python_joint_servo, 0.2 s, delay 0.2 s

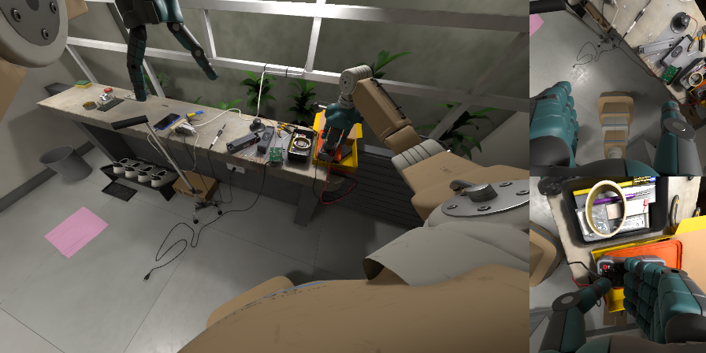R joints 29 53 76 47 -104 49, 537 -570 124, 5 -7 -100, 60 -79 8, 22, tips 0 -26 180, 43 22 183, 14 22 183, -14 22 183, -43 22 183. L joints 115 1 1 24 -106 114, 660 -34 434, 1 0 -100, 0 -100 0, 156, tips 0 97 180, 43 -93 183, 14 -93 183, -14 -93 183, -43 -93 183. Torso joints 462. Camera 102 -38 635, 57 -26 -78, -42 -91 0
right.servo_j([0.504, 0.926, 1.330, 0.816, -1.808, 0.853])
right.gripper.move(0.022)
right.move_thumb(0.000, -0.026, 0.180)
right.move_index(0.043, 0.022, 0.183)
right.move_middle(0.014, 0.022, 0.183)
right.move_ring(-0.014, 0.022, 0.183)
right.move_little(-0.043, 0.022, 0.183)
left.servo_j([2.000, 0.023, 0.023, 0.414, -1.852, 1.987])
left.gripper.move(0.156)
left.move_thumb(0.000, 0.097, 0.180)
left.move_index(0.043, -0.093, 0.183)
left.move_middle(0.014, -0.093, 0.183)
left.move_ring(-0.014, -0.093, 0.183)
left.move_little(-0.043, -0.093, 0.183)
torso.move(0.462)

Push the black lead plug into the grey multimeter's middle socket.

right.servo_j([0.507, 0.933, 1.338, 0.823, -1.818, 0.858])
right.move_thumb(0.000, -0.025, 0.180)
